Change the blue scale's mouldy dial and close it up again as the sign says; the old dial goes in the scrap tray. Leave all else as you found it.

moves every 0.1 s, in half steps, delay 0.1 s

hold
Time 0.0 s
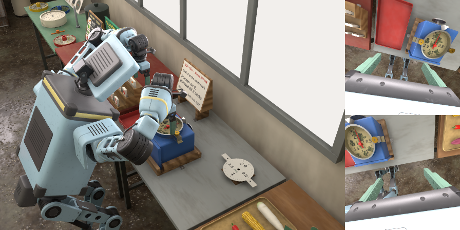C538 R486753557500600500553500415110e462716487 L456757648500600500554500416110e401722698

Le505510503
Le515526505
Le522536506
Le522538506
hold
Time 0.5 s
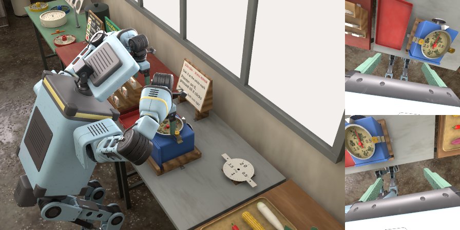C538 R486753557500600500553500415110e462716487 L456757648500600500554500416110e405729699

hold
hold
B500499500
B501495499
B502489499
B503483498
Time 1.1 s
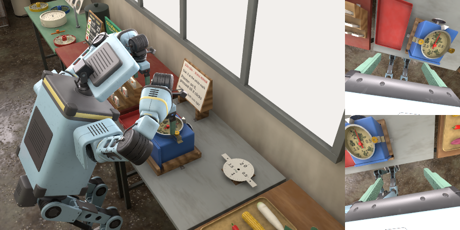C538 R486752557500600500553500415110e462716486 L456757648500600500553500416110e406729699

B503477497
B504472497
B505468497
B505466496
B505465496
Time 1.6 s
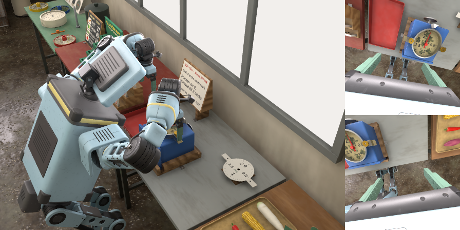C538 R495752546500600500552500414110e470716476 L465757637500600500553500415110e415729688

B505464496
B506465496
B505467496
B505470496
B504474497
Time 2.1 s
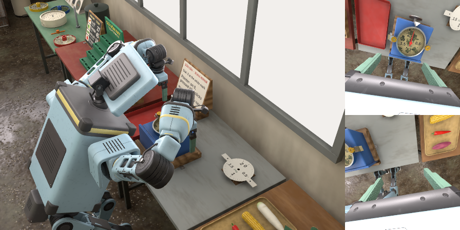C538 R507753529500600500550500414110e480716459 L478757621500600500551500414110e429729673

B503478498
B502484498
B502490498
hold
hold
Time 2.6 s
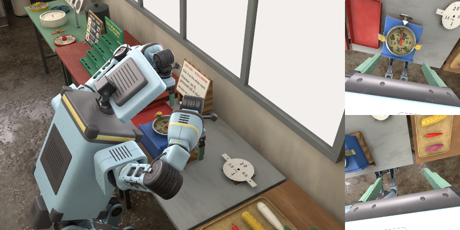C538 R513753520500600501550500413110e486716450 L486757611500600500551500414110e437729665

hold
hold
hold
hold
hold
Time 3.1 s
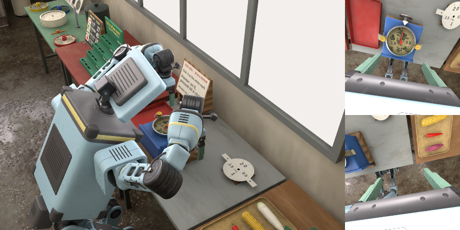C538 R513753520500600500550500413110e486716450 L486757612500600500551500414110e437729665

hold
L495516513500516500460e486498514
L489538530500536500460e469494528
L482562553500560500460e458516549
L475582570500580500460e458552565
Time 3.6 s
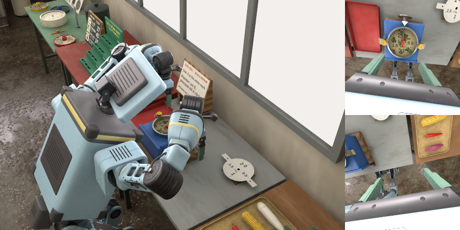C538 R513753520500600500550500413110e486716450 L484762616500600500534500406085e434729667

L472596577500590500460e458576569
L474592573500588500473e457576560
L479572556500570500500e463556543
L485548537500548500500
L492524518503526499500
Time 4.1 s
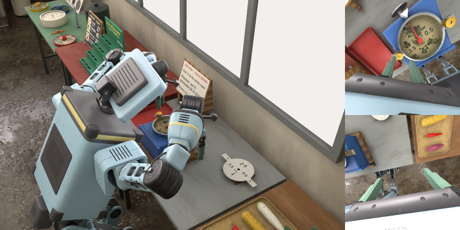C538 R513753520500600500550500413110e486716450 L478784634500600499464499407036e423745683

L497512507
L502504501
hold
L500500500
hold
L500500500
hold
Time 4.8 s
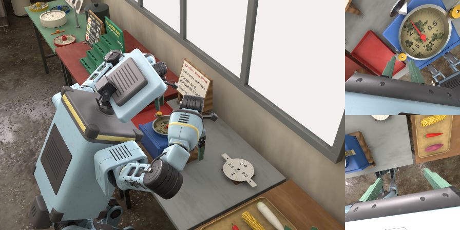C538 R513753520500600500550500413110e486716450 L477787635500600501457501410036e421747685

hold
L497516501
L495532502
L492544503497502501500
L495546502
L497536501
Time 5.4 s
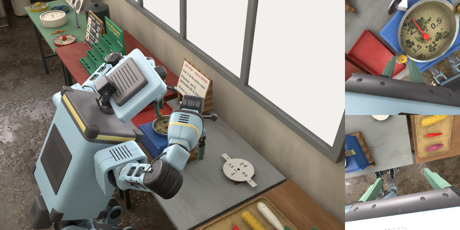C538 R513753520500600500550500413110e486716450 L476794636500600500457500410036e420751686

L500524500
hold
L500504500
L500500500500500500464
hold
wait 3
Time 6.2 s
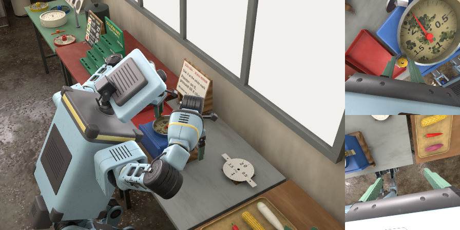C538 R513753520500600500550500413110e486716450 L476798636500600500457499410036e419754687

hold
hold
hold
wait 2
L500500500500452500500
L500500500500404500500e499488497
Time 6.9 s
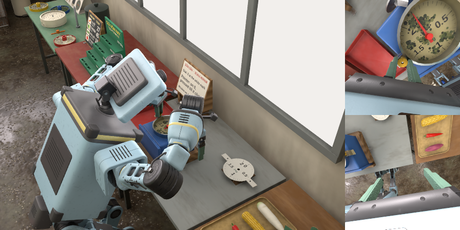C538 R513753520500600500550500413110e486716450 L476798636500600499460499408026e419754687

L500500500500382500500
L500500500500382500500e496482498
L500500500500382500500
L500500500500384500500
L499500502500382500500e496488500
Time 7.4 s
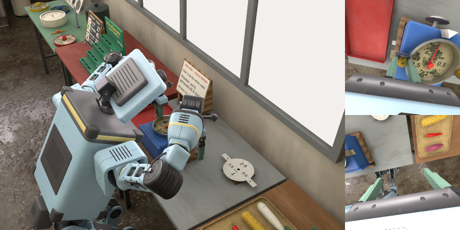C538 R513753520500600500550500413110e486717450 L476798635500600500561500421026e419750687

L499500502500382500500
L499500502500384500500e496486498
L499500502500382500500
L499500502500382500500e494482500
L499500502500382500500
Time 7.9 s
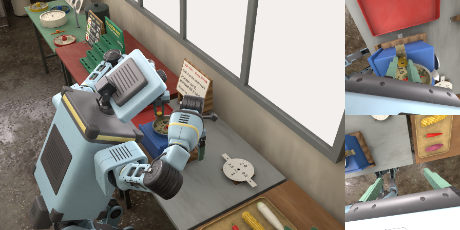C538 R513752520500600500550500413110e486716450 L476798635500600500596500528026e418746686

L499500502500384500500
L499500502500384500500e494484500
L499500502500382500500
L499500502500382500500
L499500502500382500500e495480496
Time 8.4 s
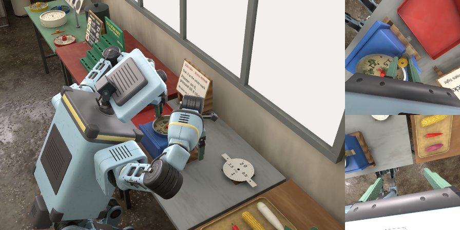C538 R513753520500600500550500413110e486716450 L476798635500600500531500595026e418743685

L497500501500382500500
L497500501500382500500
L497500501500384500500e495480496
L497500501500384500500
L497500501500382500500
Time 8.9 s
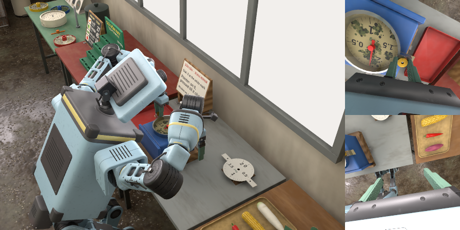C538 R513752520500600500550500413110e486716450 L476798636500600500431500572026e417738684

L498500499500382500500e496480494
L498500499498384499500
L498500499498384499500
L500500500500392500500e495476491
L500500500500430500500
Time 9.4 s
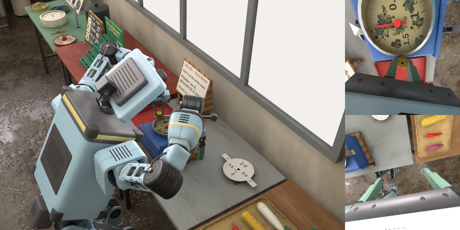C538 R513753520500600500550500413110e486716450 L476798636500600499404500474026e416733683

L500500500500472500500
hold
hold
L500500500500550500511
L500500500500600500500
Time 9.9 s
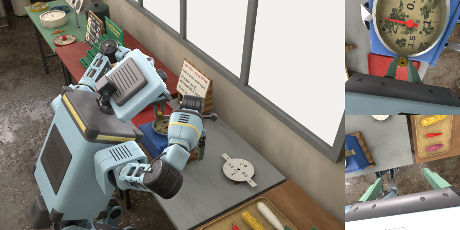C538 R513753520500600500550500413110e486716450 L476798636500600500410500457026e415731682

L499500502502620501500e503520508
L500500500502622501500
L501500498500622500500
L500500500500622500500e501518507
L499500502500620500500
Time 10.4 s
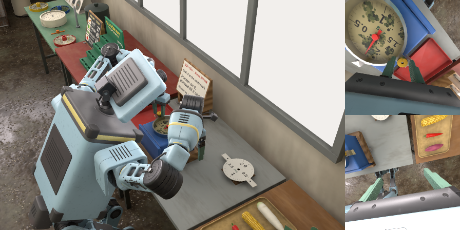C538 R513753520500600500550500413110e486716450 L476798636500600500421500561037e417737684

L500500500500620500500
L500502500500620500500e502518505
L500500500500622500500
L500500500500622500500
L500500500500620500500e504514502
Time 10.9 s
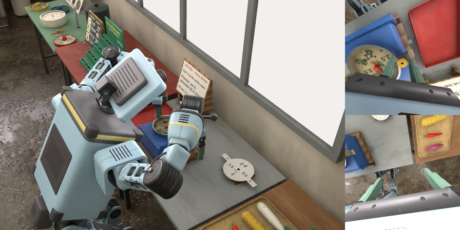C538 R513753520500600500550500413110e486716450 L476798636500600500531500595037e417743685

L500500500500622500500
L500500500500622500500
L500500500500620500500e504514502
L500500500500620500500
L501500498500622500500
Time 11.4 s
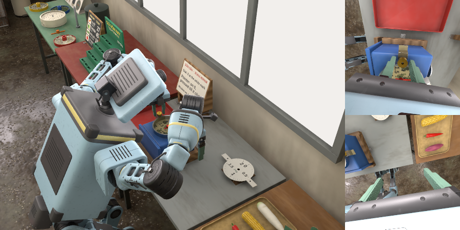C538 R513753520500600500550500413110e486716450 L476798636500600500597500524037e418746686

L500500500502620501500e504512502
L500500500502622501500
L500500500500622500500
L500502500500620500500e502512501
L500500500500620500500
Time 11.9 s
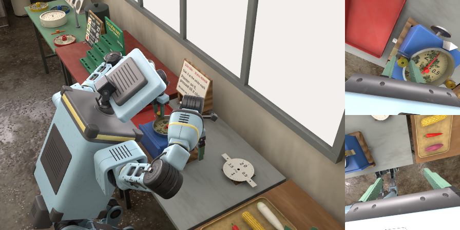C538 R513753520500600500550500413110e486716450 L476798636500600500564500423037e419750687

L500500500500622500500
L502498501500606500484e502508501
L500500500500522500500
L501500498500432500500
L500500500500386500500
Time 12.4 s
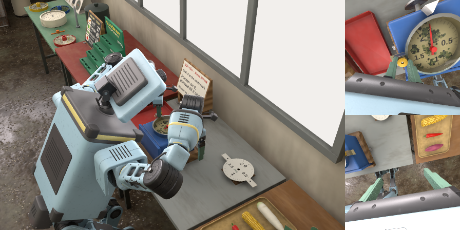C538 R513753520500600500550500413110e486716450 L476798636500600499506499400026e419752687

L500500500500378500500e496482498
L500500500500378500493
L500500500500380500504
L500500500500378500500e499486497
L500500500498378499500
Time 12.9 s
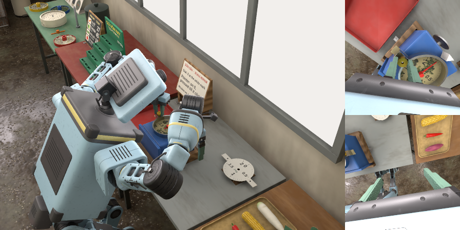C538 R513753520500600500550500413110e486716450 L476798636500600500592500461026e419749686

L500500500498378499500e497482497
L500500500500380500500
L500500500500380500500
L500500500500378500500e496486498
L500500500500378500500
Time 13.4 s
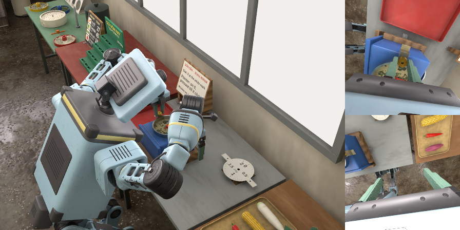C538 R513753520500600500550500413110e486716450 L476798636500600500575500566026e418745686

L498500499500378500500e495478496
L498500499500378500500
L498500499500378500500
L498500499500380500500e498482495
L498500499500380500500
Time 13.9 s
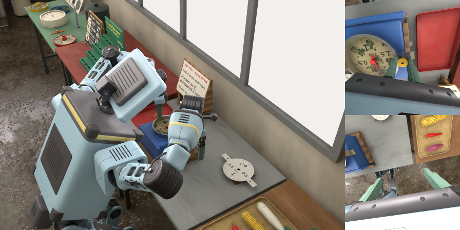C538 R513753520500600500550500413110e486716450 L476798636500600500473500596026e417741685

L498500499500378500500
L498500499500378500500e496478494
L498500499498378499500
L498500499498378499500
L498500499500380500500e495476491
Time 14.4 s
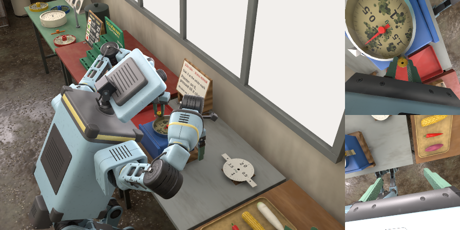C538 R513753520500600500550500413110e486716450 L476798636500600500402500518026e416735683

L498500499500386500500
L498500499500428500500
L500500500500474500500
hold
hold
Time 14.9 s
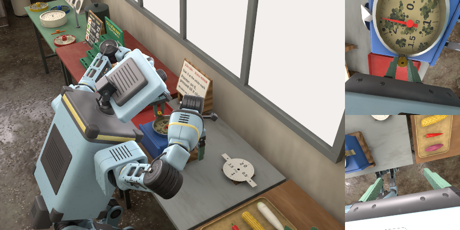C538 R513753520500600500550500413110e486716450 L476798636500600500411500454026e416731682

L498500499500550500510
L498500499500600500500e501516507
L500500500500620500500
L502500501500620500500
L500502500502620501500e504518506
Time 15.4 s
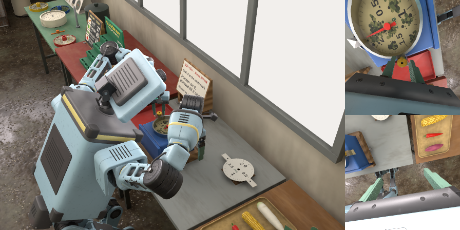C538 R513752520500600500550500413110e486716450 L476798636500600500402500521036e416734683

L500500500502620501500
L500500500500622500500
L500500500500622500500
L500500500500620500500e500516506
L500500500500620500500
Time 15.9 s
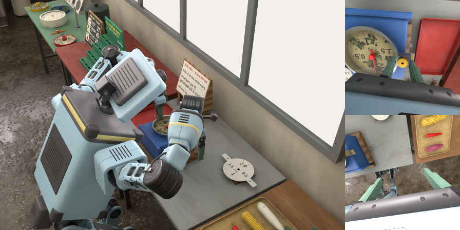C538 R513753520500600500550500413110e486716450 L476798636500600500477500597036e417740685

L502500501500620500500
L500500500500620500500e503516503
L500500500502622501500
L500500500502622501500e504512502
L500500500500622500500
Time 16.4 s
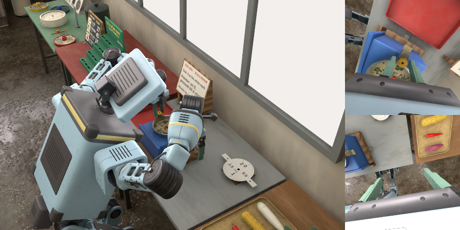C538 R513753520500600500550500413110e486716450 L476798636500600500584500555036e418745686

L500500500500620500500
L500500500500620500500e501512503
L500500500500622500500
L500500500500622500500
L500502500502620501500e504510500
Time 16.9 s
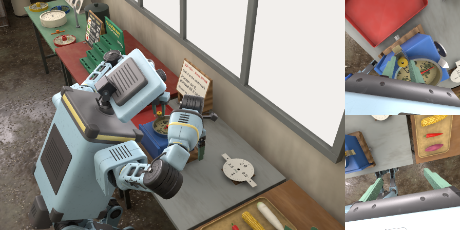C538 R513753520500600500550500413110e486716450 L476798636500600500591499458036e418749686

L500500500502620501500
L500498500500620500500
L500500500500620500500e504514500
L500502500502606501485
L501500498500522500500
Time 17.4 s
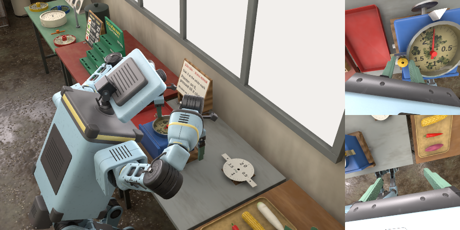C538 R513752520500600500550500413110e486716450 L476798636500600500504500400036e419752687

L500500500500432500500e498492499
L500500500500388500500
L500500500500378500500e496486500
L500500500498378499495
L500500500498380499500e494482500
